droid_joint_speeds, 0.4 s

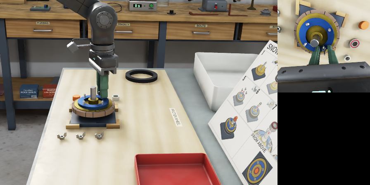R joints -11 36 86 0 57 170, 555 26 84, 0 0 -100, -35 94 0, 20. Torso joints 436. Base. Camera 581 -1016 500, 7 93 -37, 100 -7 4

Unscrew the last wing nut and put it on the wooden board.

[0.00, 0.00, 0.00, 0.00, 0.00, 0.00, 1.00, 0.000, 0.000, 0.000, 0.000]
